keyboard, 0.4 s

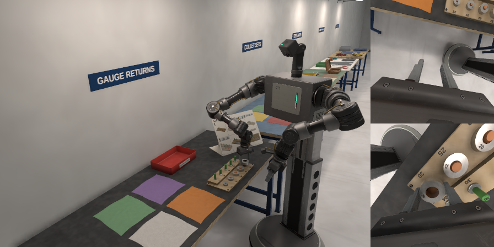R 374 937 1711, 0 100 0, -93 0 -36, 56. L 399 772 1230, -26 94 21, 63 0 78, 42. Base. Camera 985, -2 34 94, 100 5 0

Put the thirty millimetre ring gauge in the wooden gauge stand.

R> f16 x7
